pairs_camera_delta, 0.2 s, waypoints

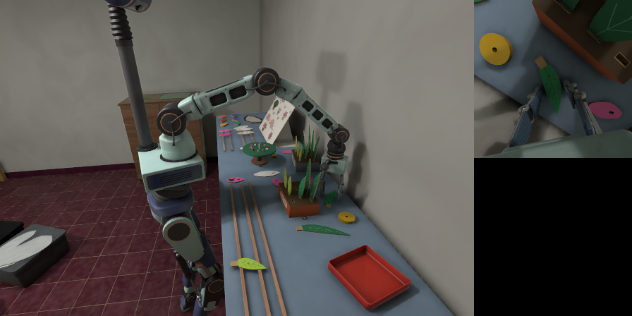R 409 157 1056, 6 90 43, -85 -18 50, 52. Base. Camera 1460, -4 -90 -43

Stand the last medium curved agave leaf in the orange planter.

position x=+0 y=+0 z=+0 rotation rx=+0.0 ry=+0.5 rz=+0.7 grip=-19 | base forward=+0 left=+0 turn_left=+0.0
